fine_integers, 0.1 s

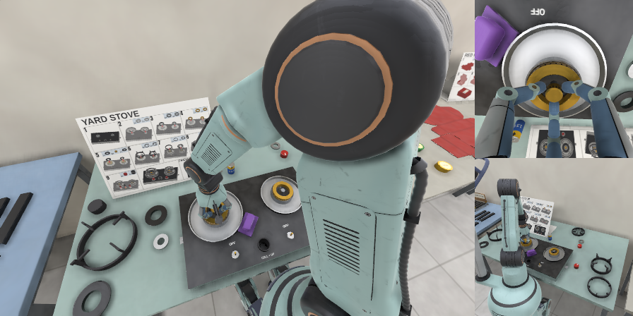R 319 120 95, 0 -1 -100, 61 79 0, 30, tips 0 -23 146, 20 12 146, -19 12 146. Base. Head -28 49. Camera 44 174 684, 58 -30 -76, -46 -89 0
31908,12028,9528,10187,29662,-81,3016,0,-2328,14609,2019,1173,14606,-1935,1171,14587,0,0,0,-4832,8630

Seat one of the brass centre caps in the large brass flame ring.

31908,12029,9928,10186,29663,-82,3257,0,-2377,14608,2119,1273,14606,-2098,1248,14587,-6,2,0,-4832,8630
